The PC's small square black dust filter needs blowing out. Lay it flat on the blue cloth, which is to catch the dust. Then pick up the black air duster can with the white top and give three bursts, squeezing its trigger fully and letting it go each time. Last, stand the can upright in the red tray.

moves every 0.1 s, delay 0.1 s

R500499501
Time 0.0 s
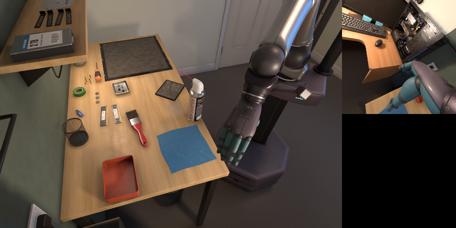C547 R547623337500600500452500412096t515488623i521606624m504606625r487607622l472604602e603548435

Rm500498500
Ri498500500m500481499r500489501l500498501
Ri496500500m500456485r500458494l502476507
Ri495500500m502446462r502437467l506446496
Rm502460457r503451448l507440468
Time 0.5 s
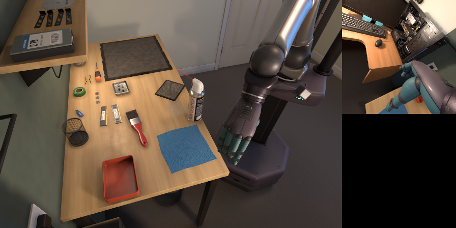C547 R547623337500600500452500412080t515488623i517606624m504560608r488561612l474575609e603548435

Ri498500500m502483470l505463455
Rl501490466
Rm500499494l500500486
Rt500498500i502501500m500500495r500500495
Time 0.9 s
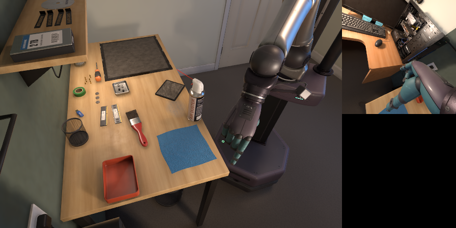C547 R547623337500600500452500412071t515488623i515605624m506543578r490540571l478538563e603548435

Rt499489495i507510496l501500499
Rt499486494
Ri505509496
Ri502508496
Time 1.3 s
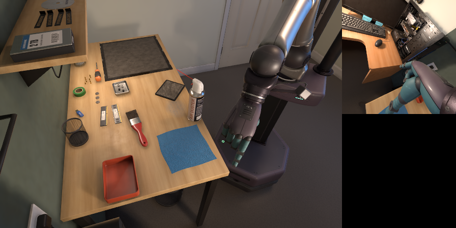C547 R547623337500600500452500412087t514476618i522612622m506543574r490540566l479538562e603548435

Ri501508496
Ri500507496
Ri500505497
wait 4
R501499502
hold
hold
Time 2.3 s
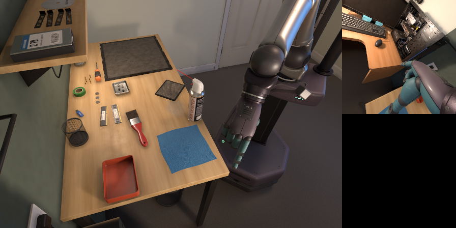C547 R547623338500600500452500412091t514475618i523619618m506543574r490540566l479538562e603548435

hold
R494503509
R487507519500498500500
R477513534500494500500
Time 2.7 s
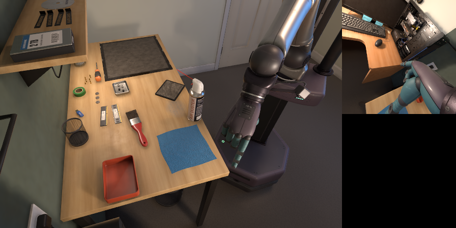C547 R545624340500600500452500412091t514475617i523619618m506543574r490540566l479538562e603547437

R471517543500489500500
R467520549500484500500
R466520549499480500500
R466520548499478500500
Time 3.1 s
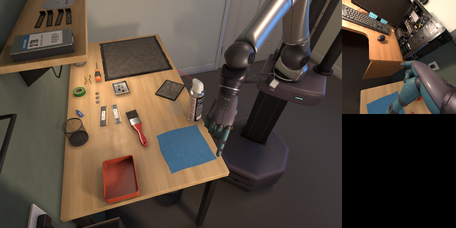C547 R534631355500600500468500405092t514474617i523619618m506543574r490540566l479538562e593550447

R467519548500477500500
R468519548500477500500
R469519547500476500500
R469520548500476500500
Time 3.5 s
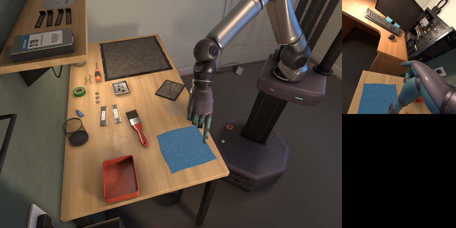C547 R523638372500600500496500400092t514474617i523619618m506543574r490540566l479538562e580558458

R470520548500476500500
R470519549500477500500
R472519548500477500500
R473520549500477500500
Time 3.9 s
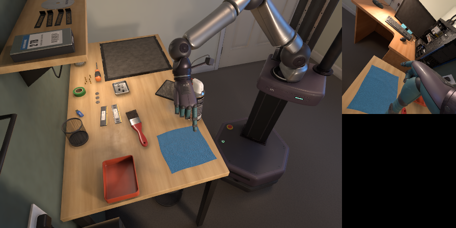C547 R512645389500600500524500403092t514474617i523619618m506543574r490540566l479538562e569569466

R474520550500477500500
R475520551500477500500
R477520551500477500500
R479520551500477500500
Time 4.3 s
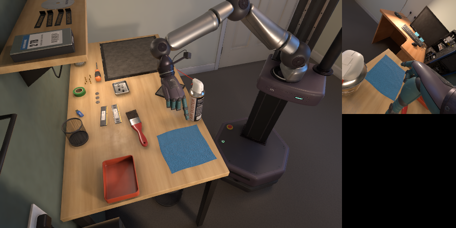C547 R502652407500600499551499414092t514474617i523620618m506543574r490540566l479538562e561581469

R481520552501477500500
R483520553501477500500
R485521554501476500500
R488521555501476500500
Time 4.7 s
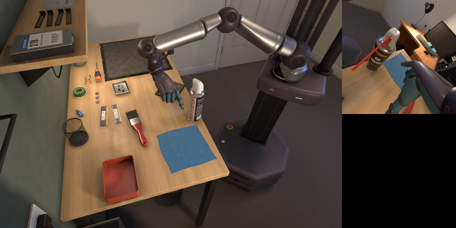C547 R495660425500600499573499432092t514474617i523620618m506543574r490540566l479538562e555594469

R491521557501477500500
R495522559501481500500
R498523561500485500500
R503524562500491500500
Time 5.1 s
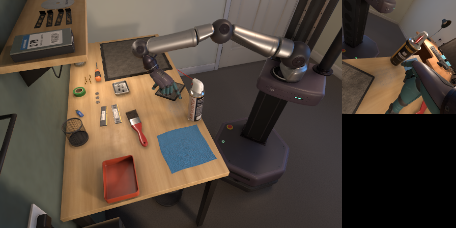C547 R492668446501600499587499451092t514474617i523620618m506543574r490540566l479538562e552605471

R507524562
R512525559
R516527555501499501500
R515526541
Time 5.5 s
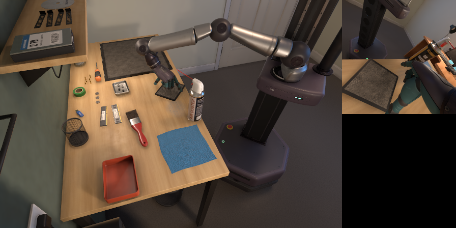C547 R495677467500600499589499455092t514474617i523620618m506543574r490540566l479538562e554606482

R512523527e507503522
R507515513
hold
hold
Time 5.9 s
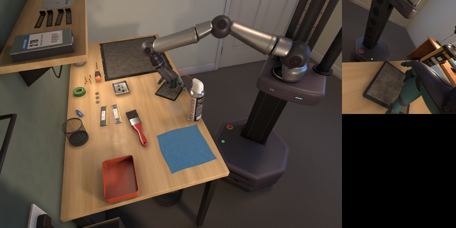C547 R498684474500600500590500455092t514474617i523620618m506543574r490540566l479538562e555606488

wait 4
R502499499
hold
hold
hold
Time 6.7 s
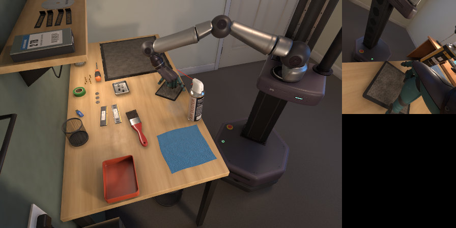C547 R498684474500600500590500455093t514474617i523620618m506543574r490540566l479538562e555606488

hold
Re498498495
Re497495490
Re497492485
Re496493484
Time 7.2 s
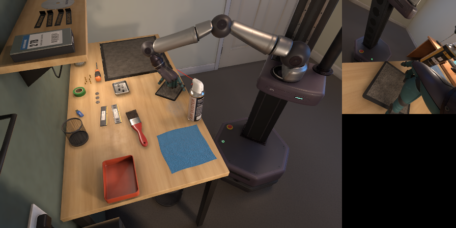C547 R498684474500600500589500455093t514474617i523620618m506543574r490540566l479538562e555604485

Re497493483
hold
hold
hold
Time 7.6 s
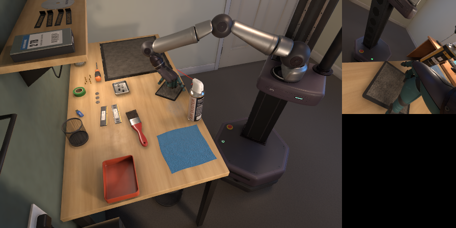C547 R498684474500600500589500455093t514474617i523620618m506543574r490540566l479538562e554602481

hold
R501500500
R499502500500501499500
R498503500
R498505499
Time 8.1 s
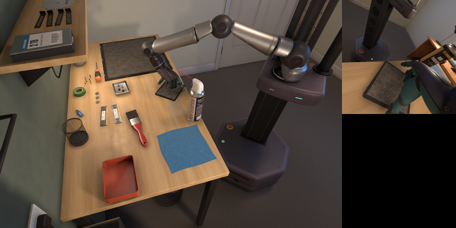C547 R498684474501600500589499455093t514474617i523620618m506543574r490540566l479538562e554604481

R499505500
R501507500
R501506500
R501506500
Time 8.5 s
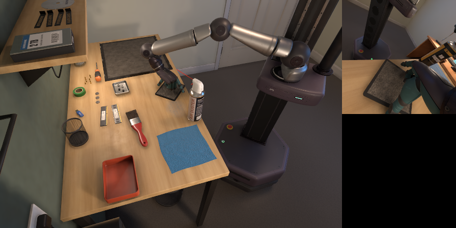C547 R497687474501600500589499455093t514474617i523620618m506543574r490540566l479538562e553606480

R501506500
R501506501
R501507500
R501499500i500502498
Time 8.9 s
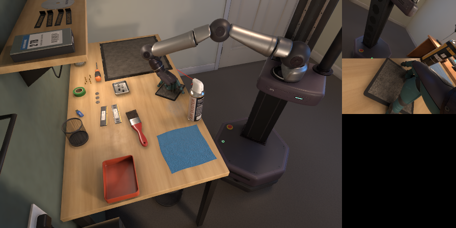C547 R497688474500600500589500455093t514473617i523620617m506543574r490540566l479538562e553607480

Ri501506496
Rt500501500i501507495
hold
Ri499500500
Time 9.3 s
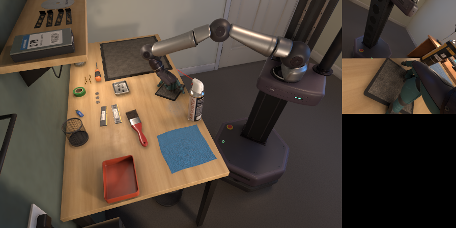C547 R497688474501600500589499455095t514473616i523624615m506543574r490540566l479538562e553607480

Rt500501501i499498501
Rt501516507i494487506l500501498
Ri493483508l500501497
Rm500500499r500500499
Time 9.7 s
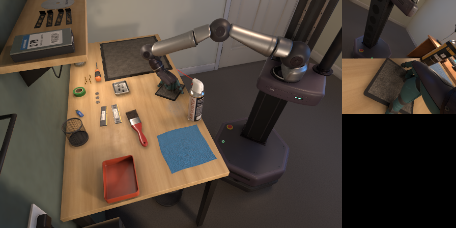C547 R497687474501600500589499455083t514479619i518613621m506543574r490540566l479539560e553607480

R502502500l500500498
Rt500509504r500501499
R501501500m500500499r500501499
R501501500
hold
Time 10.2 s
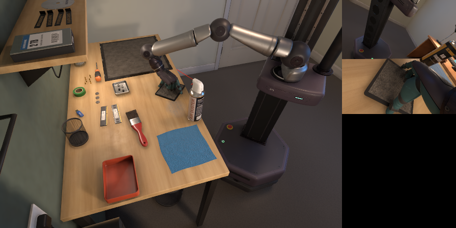C547 R497687474501600500589499455083t514480620i516612621m506543572r490541565l479539558e553607480

hold
R501500500
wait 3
R501497497500502500500
R500493492500505500500
R498483480500510500500
R495475469500513501500
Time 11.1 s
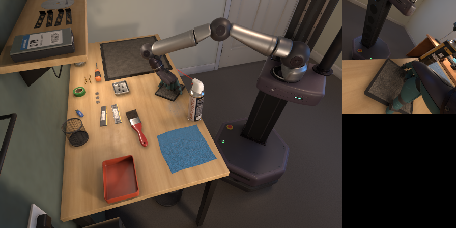C547 R497685471501600500587499450082t514480620i516612621m506543572r490541565l479539558e553605480

R491475459500515500500
R488483452500515500500
R486492445500514500500
R486497440499512500500
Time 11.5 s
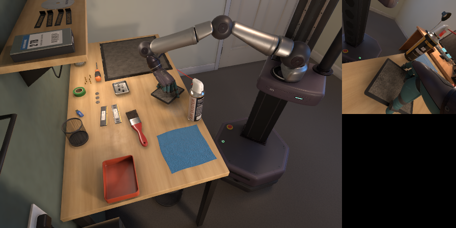C547 R493679455501600500576500435082t514480620i516612621m506543572r490541565l479539558e553602475

R489499436499509501500
R492499435500506501500
R497499435
R502499435
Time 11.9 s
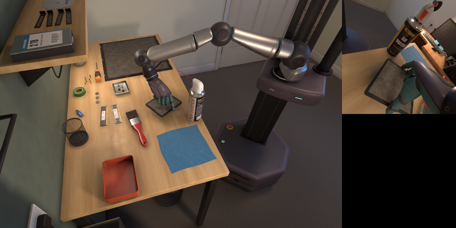C547 R489679432500600500570500429082t514480620i516612621m506543572r490541565l479539558e551605464

R508499435499498500500
R514498436499497500500
R520499438499495500500
R525499440500495500500
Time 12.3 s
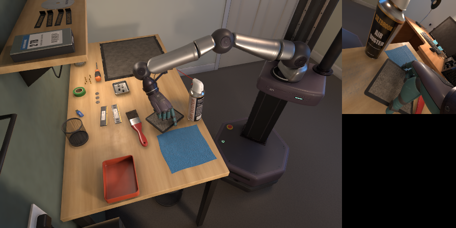C547 R493679409501600500572500431082t514480620i516612621m506543572r490541565l479539558e551605452

R531499443500495500500
R535501446500496500500
R536508453499497501500
R535517460
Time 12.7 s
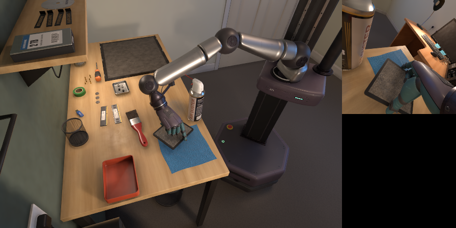C547 R504680390501600500576500435082t514480620i516612621m506543572r490541565l479539558e554600445

R529521470499499500500
R522519480
R512511490
R506505496
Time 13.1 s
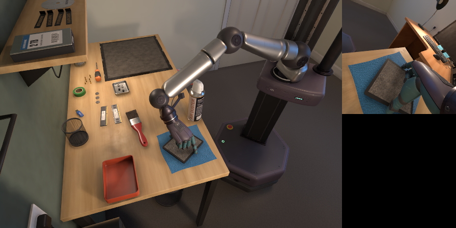C547 R513686381501600500577499436082t514480620i516612621m506543572r490541565l479539558e555599442

hold
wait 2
Rt500497499i501501500r500500501l501500501
Rm500500501
Rt500497499l500500501
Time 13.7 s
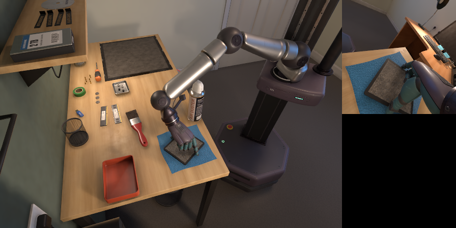C547 R513687381500600500577499436084t514478619i516613621m506543572r490541565l479539559e555599442

Rt500501500i501501500r500500501l500500501
Rm500500501
hold
Rt502500500r500500501l500500501
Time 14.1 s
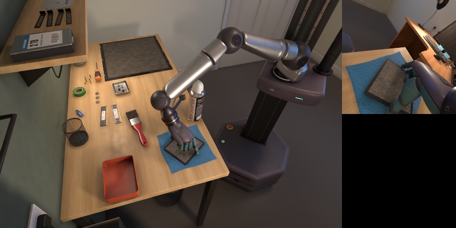C547 R513687381501600500577499436084t514479619i517613621m506543574r490541566l479539560e555599442

Rt503500500i499501499m500500501
Rt504500500
Rt505498500i499501500r500500501l500500501
Rt505498499i500501500m500500501
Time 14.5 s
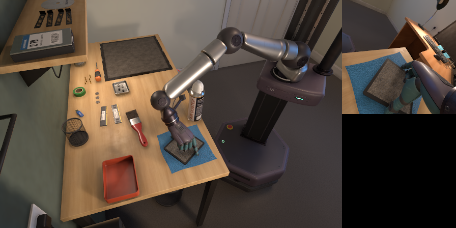C547 R513687381501600499577499436085t518477619i516612621m506543575r490541567l479539561e555599442

Rt500497499
Rt494500500i501501500r500500501l500500501
Rt490501500i501501500m500500501
Rt495501500
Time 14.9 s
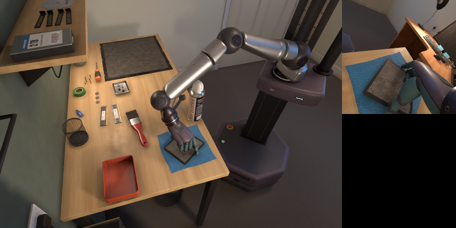C547 R513687381501600499577499436084t515479620i517614621m506543576r490541569l479539562e555599442

Rt499501500i501501500r500500501l500500501
Rt501500500i501501500m500500501
Rt501497499i503507496m499504510r498502509l499502508
Ri503508496r498503509
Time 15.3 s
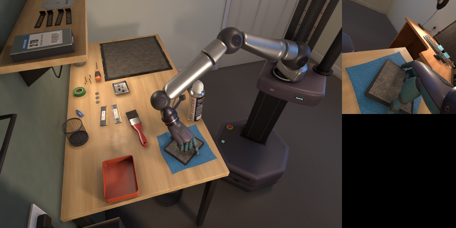C547 R513687381501600500577499436086t514478619i519614620m506544579r490541572l478539565e555599442

R501498500t500498499i503507496m499505510r498503510l499503508
Ri503507496m500506510r500505510l499504508
R501497501i503508494m500507510r500506509l499505508
R501497501i502510493m500508509r500507509l500506508
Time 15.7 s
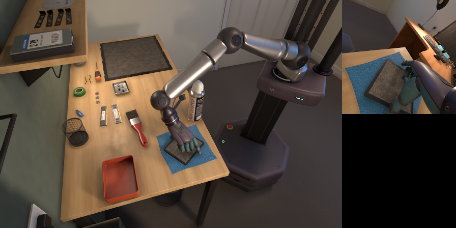C547 R513687381501600499577499436096t514476618i523624615m505551594r489546585l477544576e555599442

Ri502509493m500509509r500508509l500507507
Ri501505496m500510508r500508508l501507507
Rm500511508r500509508l500508506
R504488503502498501500m500512507r500510507l500509506
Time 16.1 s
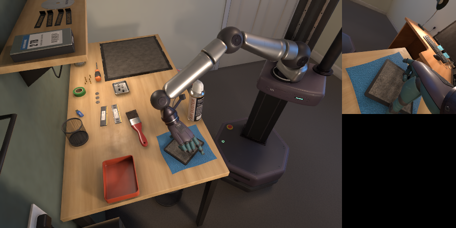C547 R513686381501600499577499436096t514476618i524633608m505564605r488557597l477553586e555598442

R509472506506494503500m500513506r500511507l500509505
R512464508511489505500m500513505r500512506l500507505
R514469508514486506500m500514504r500511505l500504504
R512480508516485507500m500510504r500508504l500503504
